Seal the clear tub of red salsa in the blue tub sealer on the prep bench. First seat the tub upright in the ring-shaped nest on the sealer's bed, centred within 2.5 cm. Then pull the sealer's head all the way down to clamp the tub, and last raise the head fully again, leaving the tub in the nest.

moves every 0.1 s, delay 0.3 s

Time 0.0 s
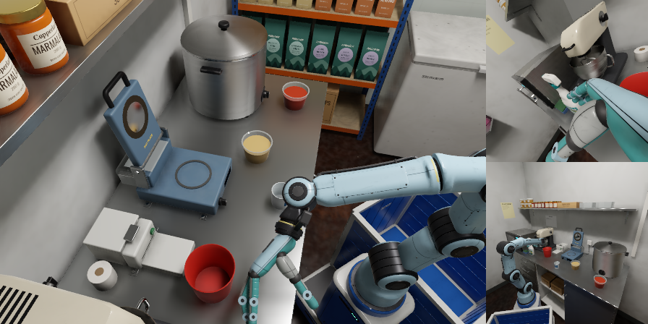C550 R524691305528544415404514475114t518487647i525624648m505625649r485625645l467623622e643644362

hold
Rt500498500i500503499m500501500
Rt500490496i500512494m500507496r500503498l500501499
Rt499481490i500521487m500517489r500512493l499507496
Rt500475483i500525481m500525482r500523485l498516488
Rt501479483i500520482m500524482r500524482l498521483
Rt502487487i500511488m500514487r500515487l498520482
Rt498494493i500505494
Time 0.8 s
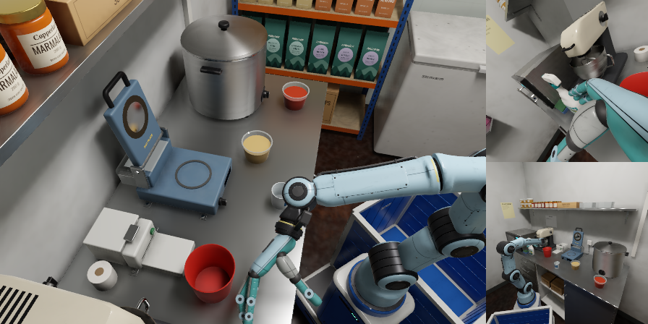C550 R524691305528544415404514475114t517474641i525638642m505636642r485632641l467624621e643644362

Rt499498498r500505495
Rt499499499m500501499l499504495
R500500505500501500500
R500499513501504499500
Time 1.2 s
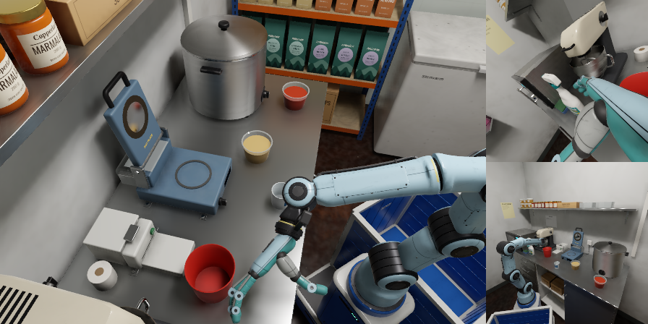C550 R524691305528544415404514475114t517457625i525654625m505654626r485652625l464647601e643644362

R500499524502508498500
R501498534503511497500
R501498546503514497500
R501498556504517497500
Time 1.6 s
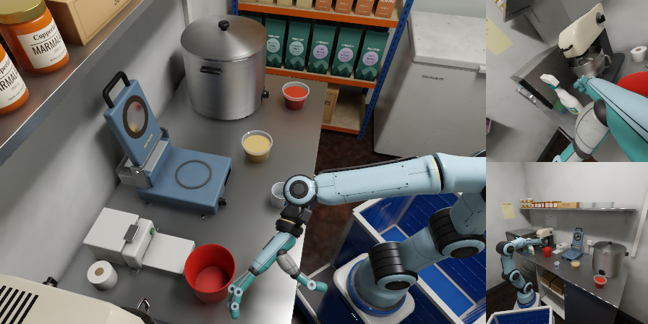C550 R524691309525544414403515479114t517456625i525654625m505655626r485655622l463650598e645645361

R501498563505519496500
R501498566506521495500
R502497568506521495500
R502497568506521495500
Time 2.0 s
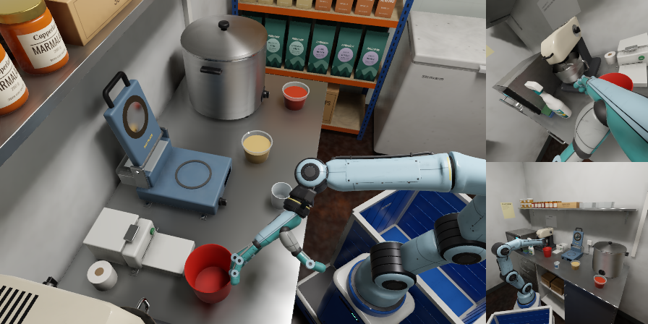C550 R523691327510547412402519499114t517456625i525654625m505655626r485655622l463650598e652646355

R503498568506521495500
R503498568506521495500
R503498568506521495500
R502498568506521495500
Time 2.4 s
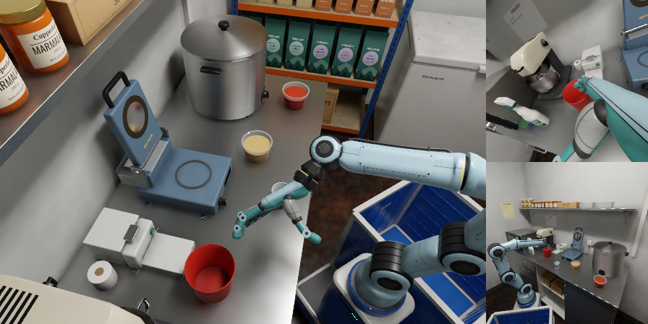C550 R522690350491552415406525525114t517456625i525654625m505655626r485656622l463650598e655647347

R503498568506521495500
R503498567506522495500
R504498567506522495500
R504498567506522495500
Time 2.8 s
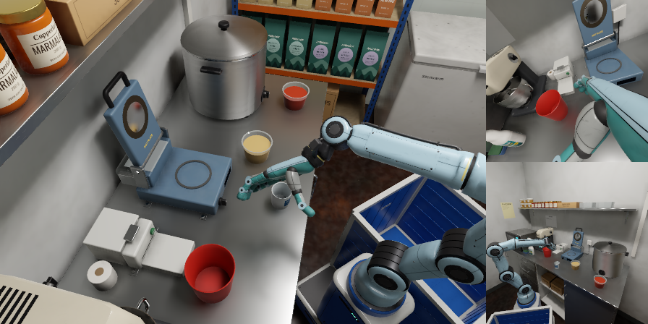C550 R522690374474558423417527549114t517456625i525654625m505655626r485656622l463650598e652647340

R505499567506521495500
R505499567506521495500
R506499567506522495500
R506500567505522495500
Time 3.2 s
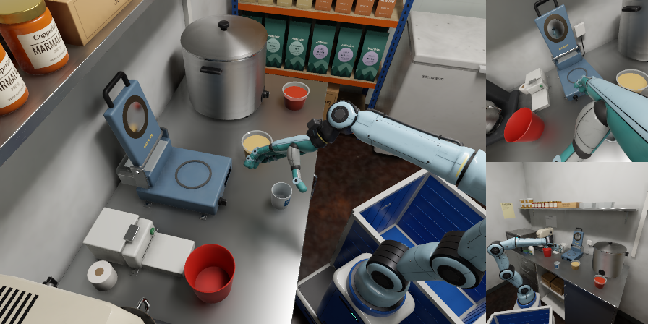C550 R523690398459564436434528570114t517456625i525654625m505655626r485656622l463650598e647646339

R506500566506522495500
R507500566506522495500
R508500566506522495500
R508501566506522495500
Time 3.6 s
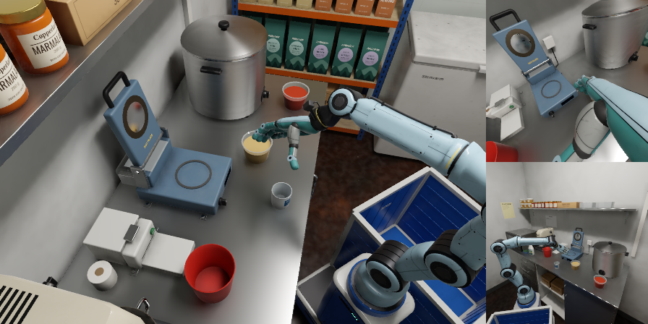C550 R524690422448570451456527586114t517456625i525654625m505655626r485656622l463650598e640644341

R509501566506522495500
R510502565506522495500
R512502565506522495500
R513503565506522495500
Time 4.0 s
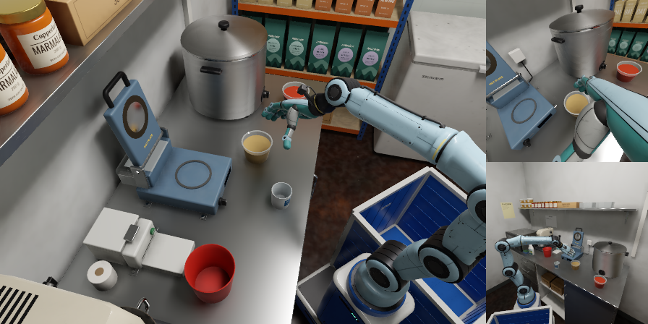C550 R526690442443575468478524595114t517456625i525654625m505655626r485656622l463650598e636643345

R515504564506522495500
R517505564506522495500
R520506563506523495500
R522507562506523495500
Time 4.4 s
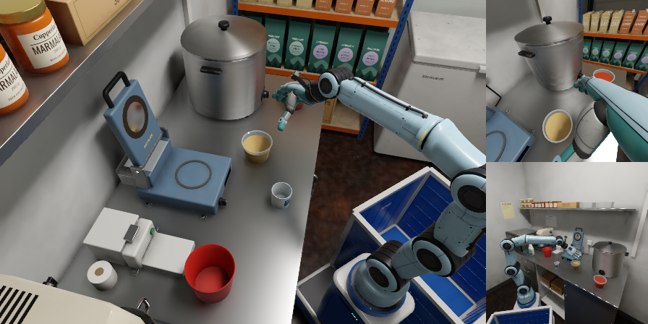C550 R531691469441580490507518598114t517456625i525654625m505655626r485656622l463650598e628641355

R524508561506522495500
R525510561506522494500
R525511561505521495500
R525514560505519495500
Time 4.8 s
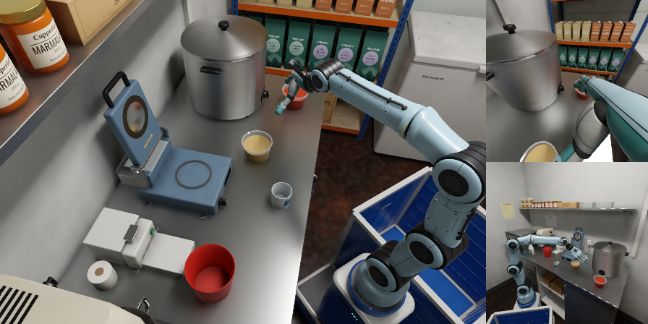C550 R537693488445583507530512595114t517456625i525654625m505655626r485656622l463650598e623641362

R525516561505516496500
R525519561504513497500
R524521559503510498500
R524525556
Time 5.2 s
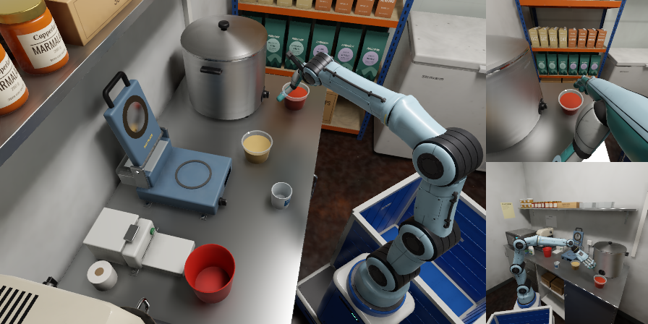C550 R546697510454585524552505585114t517456625i525654625m505655626r485656622l463650598e616642373

R521527549502504499500
R518528541
R513524530
R509520521
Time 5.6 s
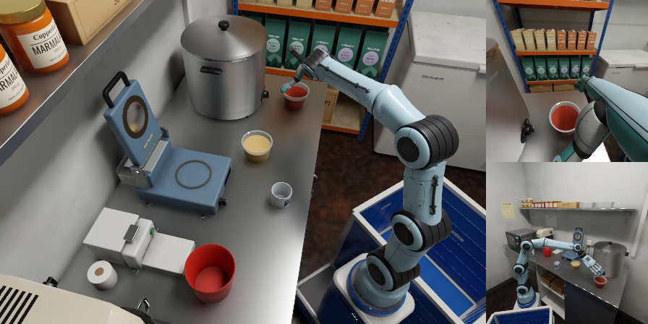C550 R556706532459586530561501580114t517456625i525654625m505655626r485656622l463650598e609646390

R504513512
R502507506
hold
hold
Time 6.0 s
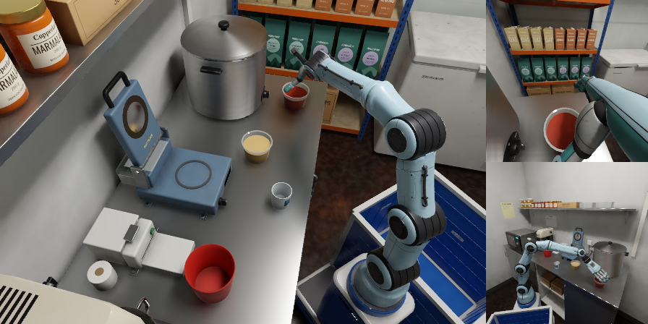C550 R559713540459586531561500579114t517456625i525654625m505655626r485656622l463650598e608648397

hold
R500502500r500499501l500499501
R499511503t500504503i500496504m500496504r500496504l501497504
R498521507t500507507i500492507m500493507r500492507l502494507
R498533509t500511510i500490510m500490510r500490509l503492509
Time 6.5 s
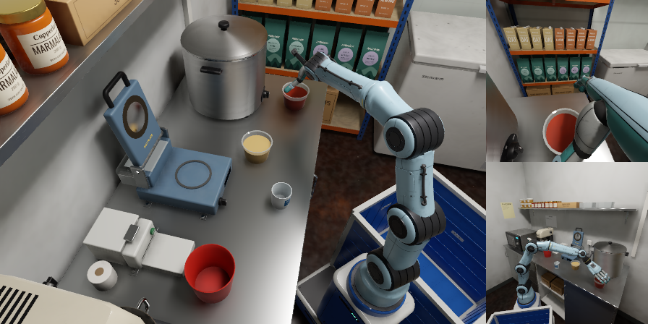C550 R559714541459585532562500579114t517456625i525654625m505655626r485656622l463650598e608648398

R498538508t500511509i500489510m500489510r500489510l502490510
R499534504500500500500t501511507i500489509m500488509r500489509l501491509
R500526502t501509505i500488508m500488508r500489508l501491508
R500514501t500506504i500488508m500489508r500489508l501491508
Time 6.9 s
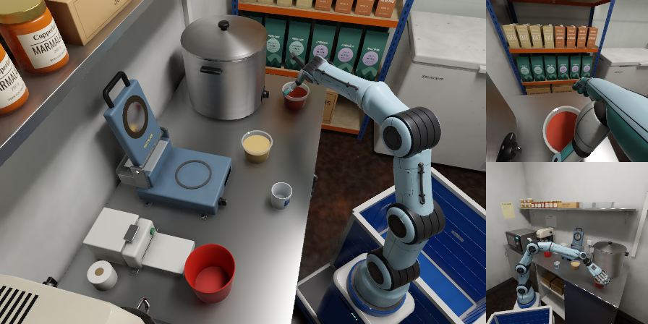C550 R559722544459586532562500579114t517465633i525646633m505647634r485647630l466642607e606650402

Ri500489507m500489507r500489507l500490507
Rt500502501i500489506m500489505r500488505l500490507
Rt500502501i500489504m500488503r500488503l500491505
Rt500505503i500488502m500489501r500489501l500493504
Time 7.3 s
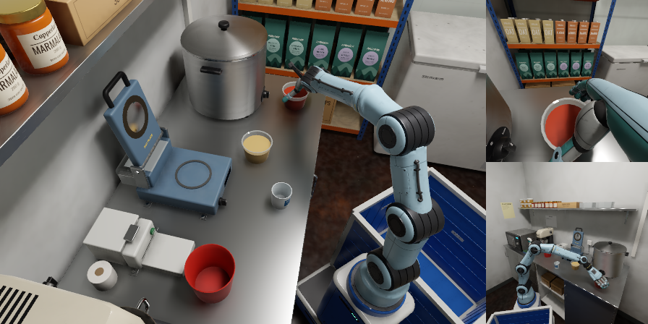C550 R558730544459586532561500579114t518475639i525634643m505634644r485635639l467632616e606652404

Rt500508505i500491501m500490501r500490501l500493504
Rt500510505i500492500m500490500r500490500l500496502
Rt500511504i500492500m500490500r500490500l500496502
Rt500507502i500490500m500489500r500489500l500495502
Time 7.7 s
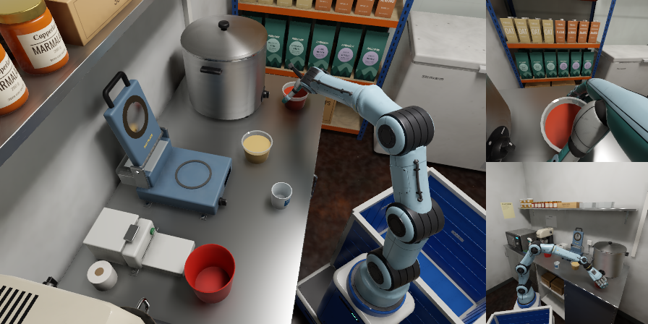C550 R558730545459586532562500579114t518480643i525617649m505618649r485618645l467619625e605652404

Ri500498501m500499500r500497500l500495502
Rt500518504i500494501m500496500
Rt500532505i500489502m500494500r500502500
Rt500533505i500484501m500491500r500498500
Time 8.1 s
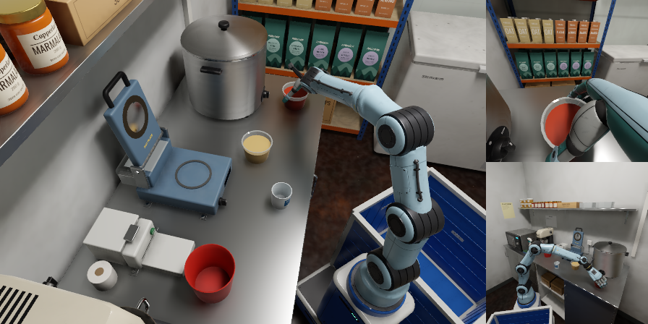C550 R558730545459586532562500579108t518485646i525610649m505611649r485607645l467613627e605652404

Rt500535505i499479500m500485499r500495500l500499501
Rt500533505i499478500m500484499l500495502
R500499500r500494500
R500494500i500481501
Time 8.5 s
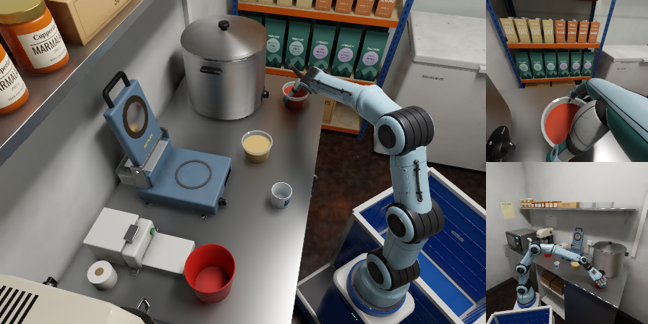C550 R558730544459586532562500579104t518491647i525612649m505613649r485608645l467610628e606652404

R500487500
R500475499
R499465497
R496456493
